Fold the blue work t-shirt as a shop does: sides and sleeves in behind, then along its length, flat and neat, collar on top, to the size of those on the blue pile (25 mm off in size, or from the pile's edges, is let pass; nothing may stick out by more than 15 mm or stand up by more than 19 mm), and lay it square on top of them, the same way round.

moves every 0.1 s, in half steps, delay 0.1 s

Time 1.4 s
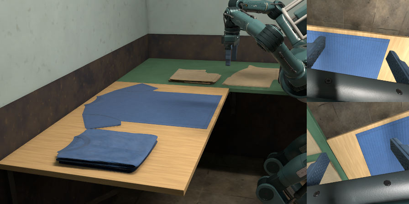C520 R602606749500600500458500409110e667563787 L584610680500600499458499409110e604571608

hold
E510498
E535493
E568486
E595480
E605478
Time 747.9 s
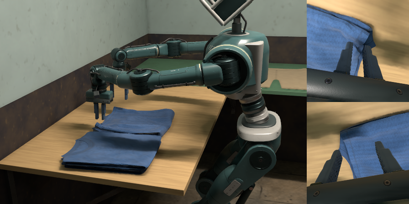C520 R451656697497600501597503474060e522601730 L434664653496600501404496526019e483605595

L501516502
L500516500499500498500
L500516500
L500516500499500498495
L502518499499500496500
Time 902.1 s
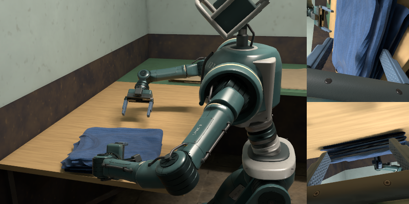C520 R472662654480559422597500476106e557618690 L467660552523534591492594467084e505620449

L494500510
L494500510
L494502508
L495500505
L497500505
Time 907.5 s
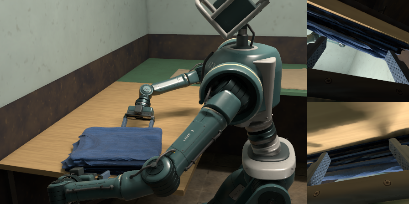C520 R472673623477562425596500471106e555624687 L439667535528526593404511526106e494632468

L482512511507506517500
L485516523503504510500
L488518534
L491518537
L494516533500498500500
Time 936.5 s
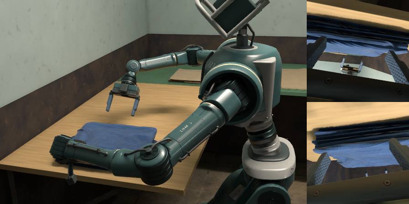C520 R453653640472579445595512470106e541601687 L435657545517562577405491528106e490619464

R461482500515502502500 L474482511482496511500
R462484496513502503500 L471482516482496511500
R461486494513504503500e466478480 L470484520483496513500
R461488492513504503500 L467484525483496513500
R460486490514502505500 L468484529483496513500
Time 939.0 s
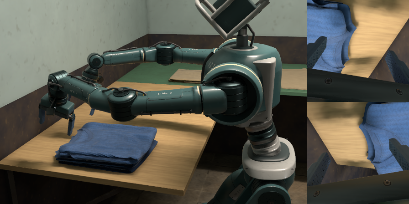C520 R414644627463592483591531472106e508591653 L401644582477592531409468528106e471599516

R501500502498504499500 L501500498501498498500
R502500506495506497497 L501500496503494495497
R504500507493508496500e501496502 L500500492504492493500
R505500509490512494500e503494503 L501500489506490490500
R505500511488514493500 L503500487507486486500
R507502512485516492496 L502500485508482483496
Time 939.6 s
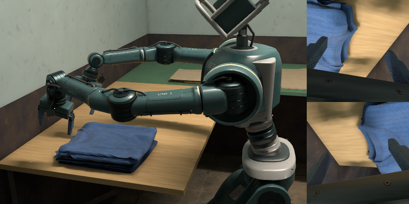C520 R414644628465592481590527465103e508591654 L402644581480592533406472522103e471599515

R508502514483520490500 L502500485510480483500
R509500516480522489497 L504502482509478481497
R510498514478524487500 L504500482511476478500
R510500516476526488497 L504500482513474478497
R510500516476526488500 L506500482514474476500
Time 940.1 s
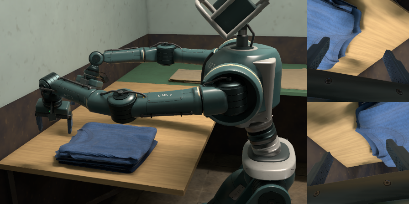C520 R417644632470591471582509443093e509593656 L402643576490592539400490498093e470600513

R510500516476526486497 L504500482512474476497
R509498512476526486500 L504500484512474476500
R509498512478526487497 L507500486512474476497e500500485
R511500510478528487500 L505498486512472476500
R511500510476528486497 L505496486513472478497
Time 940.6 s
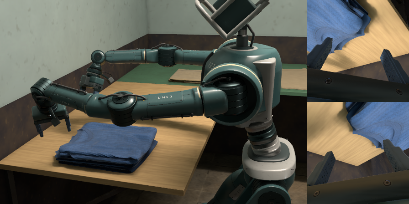C520 R419643636472587459567487427087e510595658 L404644572499588547404512476087e470601511

R510500508476526486500 L505500488515474477500
R508498508476526488497 L505500488514474476497
R508498506476526488500 L506500490512474476500
R508498506476526486496 L506498490512474476496
R509498504476526486500 L506498492514474476500
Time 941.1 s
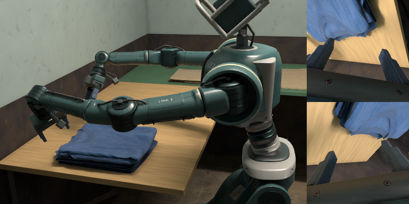C520 R422643638471580448543462418081e514598663 L405643569505581558418536456081e471603506

R509500504476526488497 L506500492512474476497
R507500504476526488500 L504500493513474478500
R507498502476526488497e521504523 L505500495513474478497
R509498502476526486500 L504500493514472476500
R509498502476526486497 L507498494514472476497
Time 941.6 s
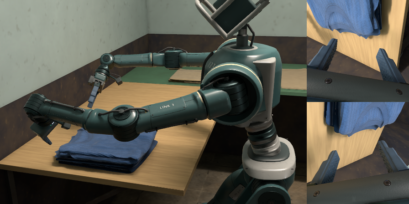C520 R424643639466571438517440422071e518601669 L406643567506572569441558444071e472608499

R506500500478526487500 L505498495512474476500
R506498500478528487497 L505500497512474476497
R506500500476528486500 L505500497512474476500e513516470
R506502500476526486497 L505500497513474478497
R506500498476526488500 L506500498515474477500
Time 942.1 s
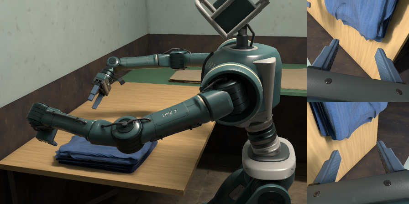C520 R426643639457561433487423438062e526604676 L408642565502562579474576441062e475614490

R506500498476526488496 L506500498515474477497
R505500497477522492500 L505500497513476478500
R505508497479516497494 L504504499514480482493
R505528497478508504500 L504518501518488491500
R503546495480502510496 L505534503522496498496
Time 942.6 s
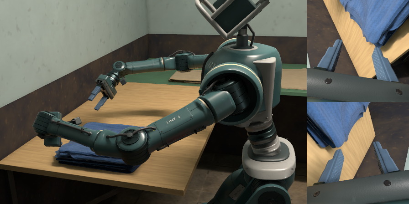C520 R427643639449551431471414458052e531608679 L409643565496552585500585448052e479619484

R502552493485500512500 L505542503521500501500
R502548493489500511500 L505542503519500501500
R501538496490500509500 L505534503515500502500
R501528498493500506500 L502526501511500501500
R502514499497500503500 L501514502
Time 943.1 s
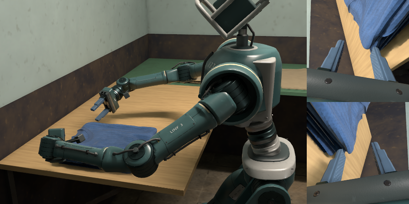C520 R428656637444536425478407472048e533622676 L410653566494536593502593464048e483630486

R502504499498500501497 L501504502502500499497
R500500500
hold
hold
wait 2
L502500499
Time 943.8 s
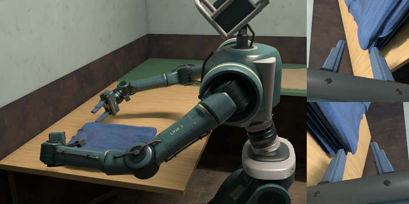C520 R428657637444534425479406473045e533622676 L411654566495534594502594466045e483630486

R501502498 L504500501
R503502497 L506500500
R508504498 L509500502500502500500e501496489
R508504498 L511500503
R507506496 L511500503
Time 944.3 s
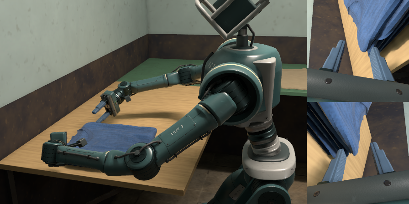C520 R429658637444534425479406473045e534623676 L412654566495534594502594466045e484630485

R505504495 L511500503
R507504494 L511500503
R507506494 L511500503
R505506495 L511500503
R502504493 L511500503
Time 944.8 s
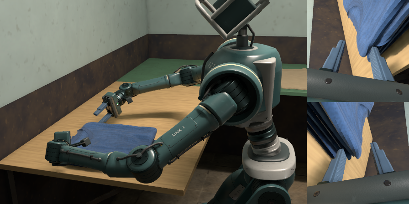C520 R431659635444534425479406473045e536624677 L416654567495534594502594466045e485631482

R502502493502500501500 L511502503
R502502491 L509504504
R502502491500500500500 L505506503
R499502490 L503510503
R497502490 L503512503
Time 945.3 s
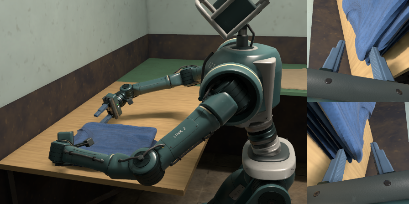C520 R431660633443535425479406472045e536624677 L418655568495534594502594466045e487632481

R497502490 L502512501
R498500492 L500510500
R498500492 L500508500
L500506500
R499500498 L500504500
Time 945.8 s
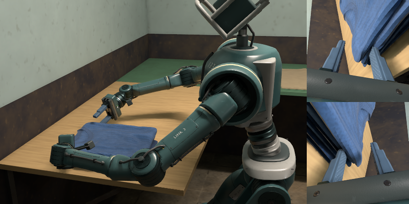C520 R431660631444535425479406472045e536625676 L418658568495534594502594466045e487633481

hold
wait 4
R500498500 L501500502
L501502502
R500496500 L501502504498500501500
R498494499 L501502504
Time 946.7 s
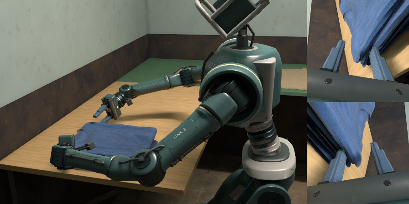C520 R431660631443535425479406472045e536624677 L418658569495534594501594466045e487634482

R498494499 L500502506
R499496498 L500502506
R499496498 L500502506
R497494497 L502500506
R497496495 L502500506
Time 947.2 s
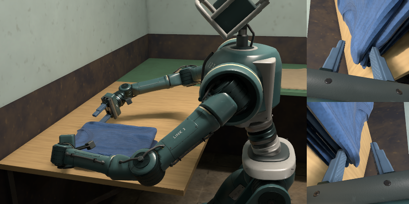C520 R430658631443535425479406472045e536624677 L418659570495535594501594465045e487634482

R497498495 L500500506
R498500494 L500500506
R497500495 L500500506
R497500495 L500500506
R497498497 L499500504
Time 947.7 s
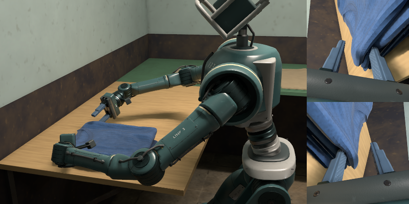C520 R429658629444535425479406472045e535624676 L418659572495535594501594465045e486634484

R499500496 L499500504
R498500494 L501498504
L501498504
hold
hold
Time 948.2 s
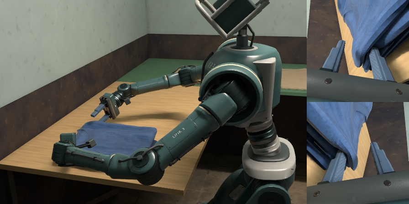C520 R429658628443535425479406472045e534624676 L418658573495535594501594465045e486634484

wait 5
R499498498498500501500 L499498502
R497498497 L499496504
R497498497 L499494504502498499500
R499498496500500500495 L499496504502498499495
R499500498 L500500500
R501504502500500500490 L500504500500500500493
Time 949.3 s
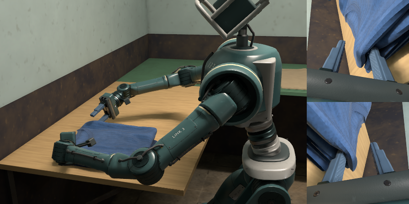C520 R429657627443534425480406473045e534624675 L418657574495534594502594466042e486634484

R501508502 L499506498
R502508501500500500494 L499506498500500500494
R502506501 L501506498
R501506504500500500494 L501506498500500500494
R501506504 L501506498
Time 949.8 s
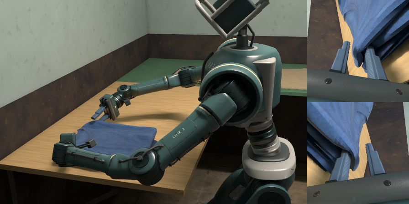C520 R429659628444534425480406473024e534625675 L418659573495534594502594466024e486634484

R501506502500500500495 L499508498500500500494
R501506502 L499508498
R501506502500500500494 L499506498500500500491
R501506502 L501506498500500500491
R502506501500500500494 L501506498500500500497
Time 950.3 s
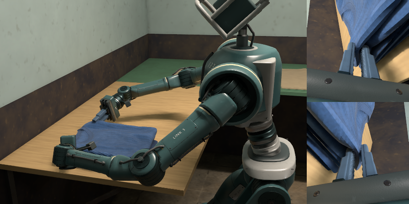C520 R429660628444534425479406473012e534626675 L418661573494534594502594466008e487635485

R502506501500500500494 L499506498
R501506502500500500503 L499506496500500500504
hold
hold
hold
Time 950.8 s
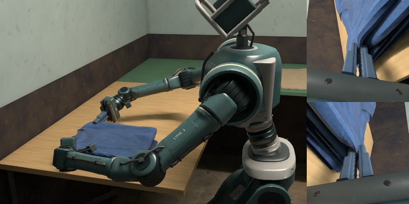C520 R429662629444534425479406473006e534626674 L418662572495534594502594466006e487636485

R500500500500500500495 L500500500500500500495
hold
hold
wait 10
R501498502 L499498498
R501496502 L499496498
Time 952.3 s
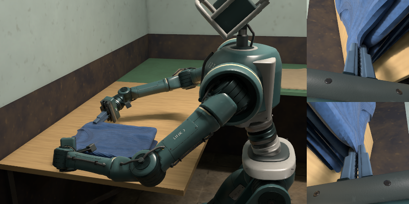C520 R429662629444534425480406473004e534626674 L418662572495534594502594466003e487636485

R501494502 L497494497
R499494502 L495494497
R497496503 L493494498
R495498503 L494496500
R492498502 L494498502
